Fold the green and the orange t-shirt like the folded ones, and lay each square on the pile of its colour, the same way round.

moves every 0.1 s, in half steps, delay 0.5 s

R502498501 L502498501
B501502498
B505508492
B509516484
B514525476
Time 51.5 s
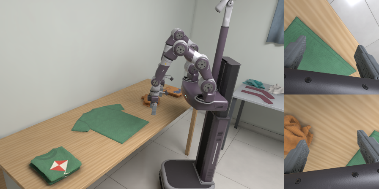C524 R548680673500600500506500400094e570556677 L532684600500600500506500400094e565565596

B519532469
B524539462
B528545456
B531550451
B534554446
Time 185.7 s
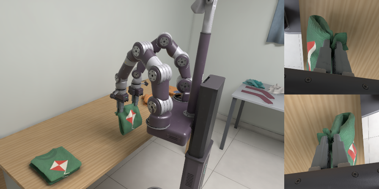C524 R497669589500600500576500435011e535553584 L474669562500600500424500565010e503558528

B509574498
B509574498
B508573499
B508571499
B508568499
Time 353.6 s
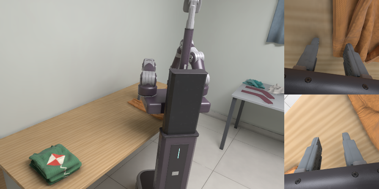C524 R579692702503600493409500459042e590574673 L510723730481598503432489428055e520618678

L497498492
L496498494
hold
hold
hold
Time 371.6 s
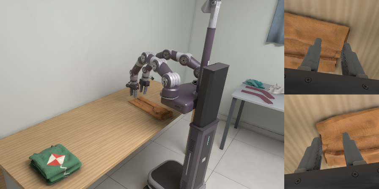C524 R515708732494600498569503428042e561602705 L493709711503600507431497572040e517602664

R498530499 L501530503
R498526499499500497500 L499524502500500500500
R500522500 L499520502
R500514500500498500497 L500514500
R501508498500498500496 L503510499500500500500
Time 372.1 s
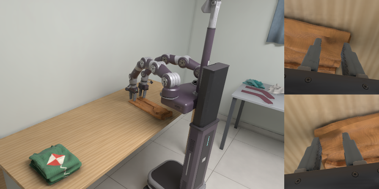C524 R513719733494600496569501428042e559612706 L492718713504600505431499572040e516613666

R501504498500500500490
R501504498500500500496 L501504498500500500494
R503504497 L503504497
R507504494500500500494 L505504493498500499492
R508502492 L506504492
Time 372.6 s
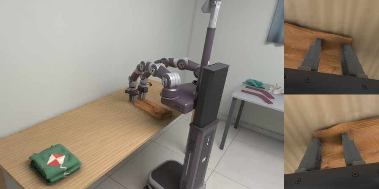C524 R513724733496600496570500428038e559620707 L492724714504600505431500572040e516620666

R508502491500500500490 L508504491500500500495
R508504492 L509504489
R508504492498500499493 L508504491500500500493
R508504491 L508504491
R508504491500500500494 L508504492499500497495
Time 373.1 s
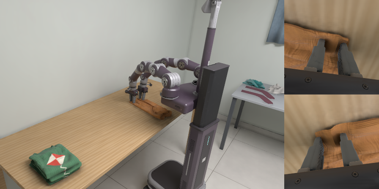C524 R513725732496600496570500428028e559620707 L492724714504600504431500572028e516620666

R508504491 L508504491
R508504491498500499496 L507504490498500499496
R510504491 L507504490
R510504491 L508504491
hold
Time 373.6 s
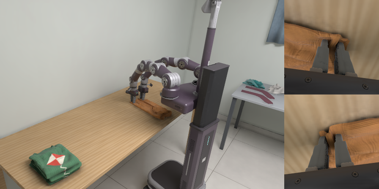C524 R514725731495600496570500428012e559619706 L493724712504600505431499572012e517618666

hold
hold
hold
hold
hold
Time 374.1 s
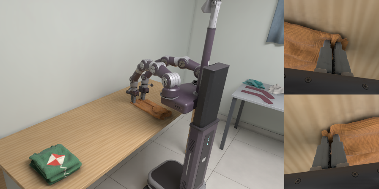C524 R515724730495600496570500428008e559617706 L494724711504600504431500572008e517617666

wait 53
R504498495500500500500 L505500493500500500500
R504490495 L505492493
R505480493502500501500 L505480493502500501500
R505470493504500502500 L504470495504500502500
R507464494503500503500 L505466493503500503500
R507462494503500503500 L505466493503500503500
R508464492503500503500 L508466492
R508466491504500502500 L511466490503500503500
R513468486504500502500 L513466486503500503500
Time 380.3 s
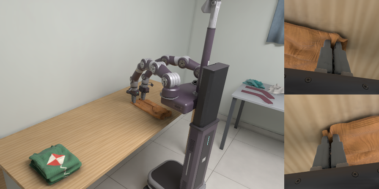C524 R516723730495600496570501428007e559614706 L495722710504600505431499572007e517614666

R516466483505500504500 L515466485505500504500
R517466481505500504500 L519466482505500504500
R520468480505500504500 L520466480505500504500
R520472480505500504500 L520472478503500503500
R520474478503500503500 L520476480505500504500
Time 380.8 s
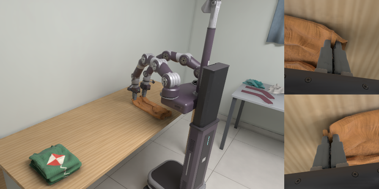C524 R517714728492600499570505428007e561603704 L496714709501600508431495572007e519604665

R520478478503500503500 L520478478505500504500
R524482475505500504500 L524480475505500504500
R525482472506500507500 L525482472505500504500
R528482471504500506500 L527484473505500504500
R527484473505500504500 L527486473505500504500
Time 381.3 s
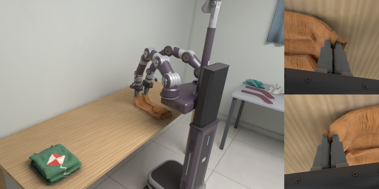C524 R522706723488599504569511429007e564592700 L501706704497599512431489572007e522592662

R524488475503500503500 L524488475505500504500
R518492479503500503500 L518490479
R513494486 L512492488504500502500
L508496492
L503498497500500500500
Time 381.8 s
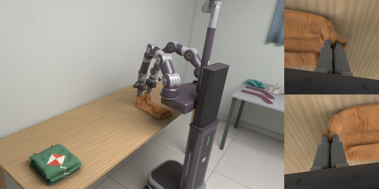C524 R527701717483598508568517429007e567583696 L506701698493598516432483571007e527584658

R503500499
hold
hold
R501498498 B499500500
B491500500
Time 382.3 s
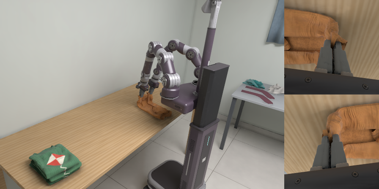C524 R531699713481598510568520430007e569579693 L510699694490597520432479570007e529580656

B476500500
B460500501
B449500501
B445501501
L503498499 B449501500
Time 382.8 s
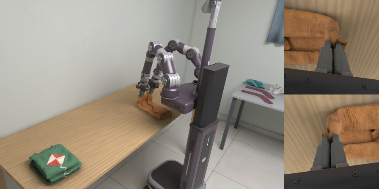C524 R532699713481598510568520430007e569580693 L510699694490598519432479570007e529580656

R496502505500500500500 B460500500
R493504506 B475500500
hold
hold
hold
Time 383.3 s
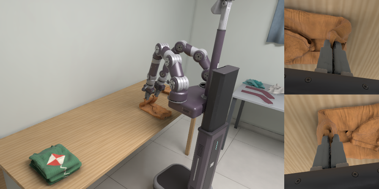C524 R546699697481598510568521430007e583579678 L525698678490598520432479570007e543579641

hold
hold
hold
hold
L500500500
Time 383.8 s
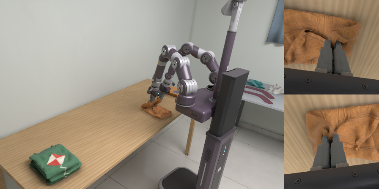C524 R554699689481598510568521430007e591580670 L533699670490598520432479570007e551580632

hold
hold
hold
hold
hold
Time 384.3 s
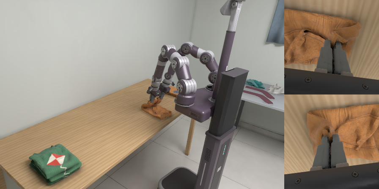C524 R553699689481598510568521430007e591579670 L533699670490598519432479570007e551580632

hold
hold
R504500495501500503500 L503500497502500501500
R508504492502500505500 L508504492505500502500
R511508490505498509500 L514508489509502504500
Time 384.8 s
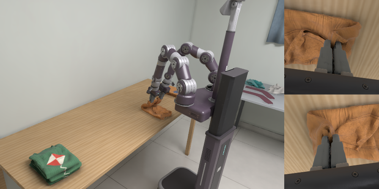C524 R553699690481598510568520430007e591579670 L532699670490598519432479570007e551580633

R515510487506498511500 L515510485511502505500
R517512481507498514500 L519512482515502506500
R519516478506498516500 L522516479516502507500
R520518478508498517500 L522518479516502507500
R520518478508498517500 L520518480516502507500
R520518480508498517500 L519518482516502509495
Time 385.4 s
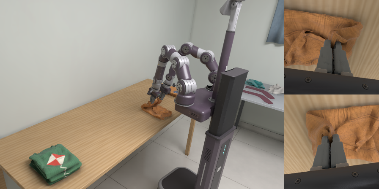C524 R555700688476596512568525431007e591580669 L534700669489597524433475570007e551580632

R516516483507498514500 L519516482514502508500
R513516486507498514500 L515516485513502506500
R513516486506498511500 L513516486513502506500
R513518486506498511500 L513518486513502506500
R512518488506498511500 L513518486513502506500
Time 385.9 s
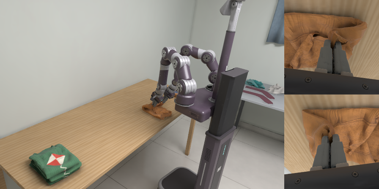C524 R560705683463591518564539434007e591583668 L539705664483591537436461566007e553583633

R512518488507498514495 L512518488513504506500
R512516488505498513500 L511516490511504505500
R512516488506498511500 L512516488511502505500
R511516490507498509500 L511516490511502505500
R508514491505498509500 L508514491510502507500
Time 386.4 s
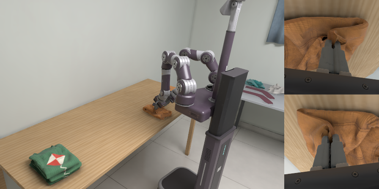C524 R563710680453585522560550438007e590590667 L542710661479585548440450562004e554590635

R508510492503498508500 L508510492507502505500
R505508493502498505500 L505508493505500502500
R504504495503500503500 L503504497
L503502497502500501500
hold
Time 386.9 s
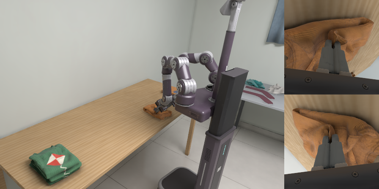C524 R565714677445579525557558441005e588600667 L545714658476580556443442559004e554600637

L501498498
hold
hold
hold
hold
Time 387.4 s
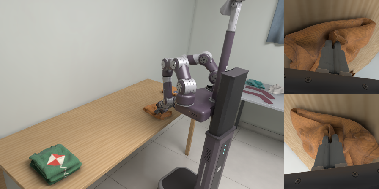C524 R566716676441577527555562443005e587604666 L546716657475577559445439557004e555604637

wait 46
R501500498506498507500 L503498499507502505500
R501498498510496513500 L503498499514502508500
R503498497515496520500 L503498497520504513500
R504496495517496525500 L503496497525504517500
R504496495516496522500 L504496495523504517500
R503494497512496516510 L502494496519504512510
R503494499507498509507 L501494498510502507508
R500492500502500505504 L501494498504500502505
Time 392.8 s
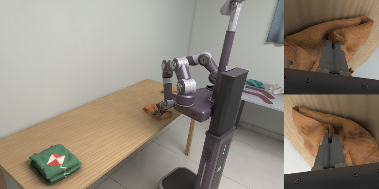C524 R566716676437572529552567447005e587607666 L546716657473572564448433554004e555607637

R499492502 L499492502
R498490504500500500507 L497490503500500500512
R497490503 L497490503
R497490503500500500507 L497490503500500500507
R497490503 L497490503
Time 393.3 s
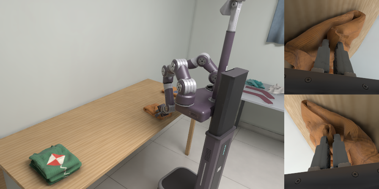C524 R567715676427559534543579456012e588616665 L546715657468559574457421545014e556617637

R497492503500500500507 L498490504500500500507
R497494501 L499494502
R499494502 L500496500
R500496500
hold
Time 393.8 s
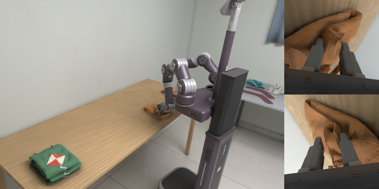C524 R566713677426559534543579456033e588614666 L545713658468559574457421544033e555615636

hold
hold
hold
R503494497499500497497 L503494497498500499497
R507490494497500497496 L507488494497500497496
R508484492494502493500 L509482493493498495500
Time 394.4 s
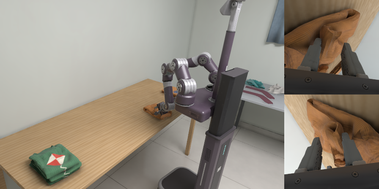C524 R565712677426559534543579456040e588613666 L545712658468559574457421544040e555613636

R508480491491502490500 L510480491490498493500
R508480492490502487500 L510480491487498490500
R507482494490502487494 L508482492487498490494
R503484499489502484500 L501484498485498489500
R497486501489504484497 L497486503484498491497
R495488507490504483500 L493488506482496490500
R492488509489504480496 L492488508481496489496
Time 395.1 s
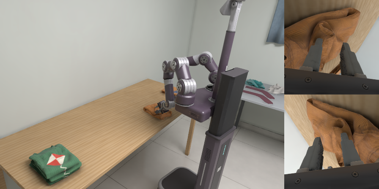C524 R567709676430564532546575452036e589607665 L546709657470564571454425548036e556607636

R490488513488506477500 L488488512478494490500
R489488515488506477497 L485490513476494490497
R488490517488506477500 L485490513476496490500
R486492518488504477496 L484490512475496487496
R485494515488504477500 L483492514477496488500
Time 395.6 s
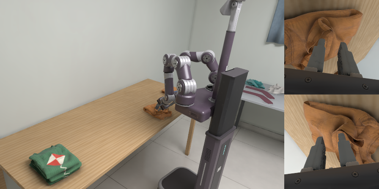C524 R567706676439574528553564445027e590594665 L546706657474574562447435555027e556595634

R485494513488504477500 L485494515477496488500
R487498514486502477500 L485500513475498487500
R489500515486502477500 L486500511477498488500
R493500510491502485500e498500505 L491500507485498494500e491498511
R499498502496500494497 L497500501495500498497
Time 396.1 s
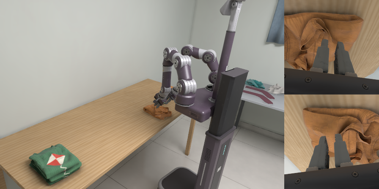C524 R563703681458588521562545436016e592583666 L542703660481588543438455565016e555583632

R503498499500500500497 L503498497498500499497
L503498497500500500500
R501498498
hold
hold
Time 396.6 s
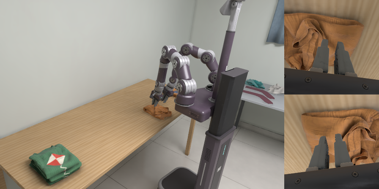C524 R560703684475596512567526430016e592581668 L539703664489596525433474569016e552581633

hold
hold
hold
hold
hold
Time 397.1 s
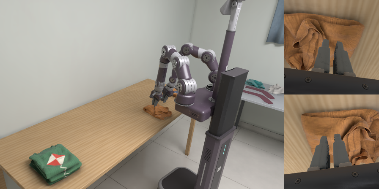C524 R560703684476596511567525430013e592581668 L539703664490596524433475570013e552580633

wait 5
R498500499497500497500 L502500501498500499500
R495502502494500493500 L498502504493500495500
R494502513497500488500 L486500507486500496500
R496502518496502485500 L480500506485498495500
R492502508490500487497 L493504510487498490497
R488506503484500487500 L499508513485500485500
R484510506481500483500 L496510514481500483500
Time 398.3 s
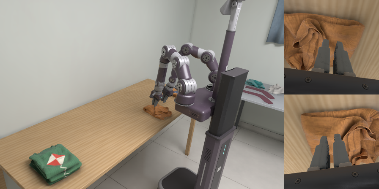C524 R560703684477597510567524430013e591581669 L539703664490597524433476570013e552581633

R489510510485500480500 L489510510481500488500
R493512510488500484500 L491512507483500488500
R496514505490500489500 L494514504487500490500
R497518503491500492503 L499518502491500490503
R497524501491500492500 L499524502493500491500
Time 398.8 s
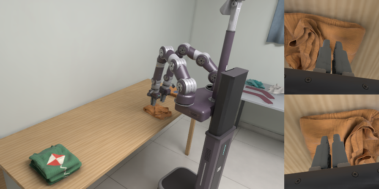C524 R557705687490600502569508428010e587582673 L536705667499600509431493572010e549583637

R497528501492500492496 L499528502492500492496
R497532501492500494500 L498532504492500492500
R499532502492500494500 L498532504492500492500
R500532500492500494500 L499530502494500493500
R498530499493500495497 L500528500496500494500
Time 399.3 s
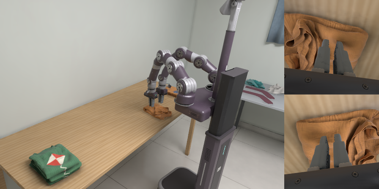C524 R555709689503599490569491429013e584590677 L534709669510599497431509572013e545591640

R498526499495502498500 L500526500498500495500
R500522500496502498508 L500522500497498497500
R500516500498500499500 L500516500
R500510500 L503510499499500497500
R500502500500500500500
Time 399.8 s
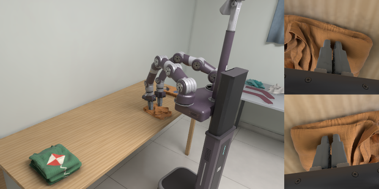C524 R554717690509598483569482430009e581601680 L534717670516598490432518571008e542602643

R503500499500500500506 L502502496500500500506
R503500497497500497500 L504500495496500498500
R506500496495500496507 L507500494495500496509
R508500492495500496500 L508500492495500496500
R508500492497500497509 L506500492497500497508
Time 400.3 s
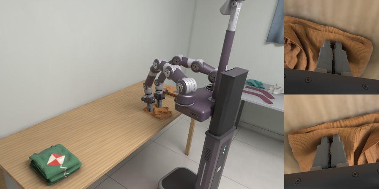C524 R554723690511597480568478430008e580608681 L533722670520597488432522570008e541608644

R508498491 L508500491497500497500
R508500491498500499508 L508500491499500497508
R511500490 L508500491
R510500491500500500509 L508502491500500500510
R511498490 L509500489
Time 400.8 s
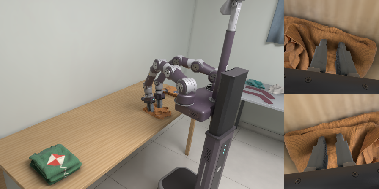C524 R554722689513597478567475430021e580609682 L534722670521597486433525570021e541609644

R508500491502500501509 L509502489500500500509
R511500490 L512500488502500501500
R511500490502500501509 L512502488502500501509
R512500488502500501500 L512500488502500501500
R511502490504500502509 L509502489501500503509
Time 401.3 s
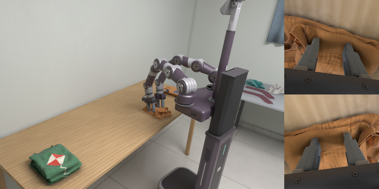C524 R556721687513596477567474431046e580607681 L536721668522596486433526570046e541607643

R511500490503500503500 L512502488503500503500
R509502489503500503509 L511502490503500503509
R512502488503500503500 L511502490503500503500
R509502489503500503507 L509504489503500503507
R509500489504500502500 L509502489
